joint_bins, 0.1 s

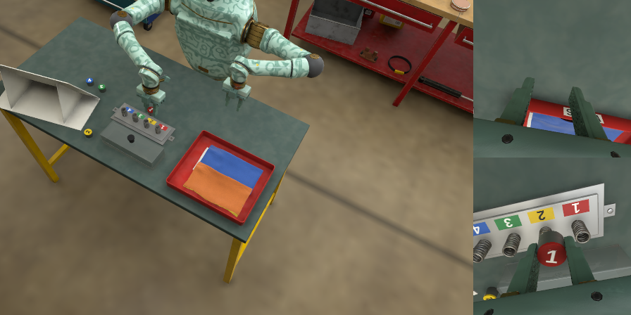R joints 114 8 -100 72 125 -98 94, 591 -12 959, 16 0 -99, 1 100 0, 31. L joints 137 70 -115 136 127 -100 94, 398 282 978, 15 -1 -99, 0 100 -1, 44. Torso joints 245. Base. Camera 1377 665 2271, -49 -16 -85, -45 89 9

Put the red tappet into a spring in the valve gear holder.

125 120 129 115 127 128 124 58 128 128 128 128 128 128 128 102 128 128 128 128
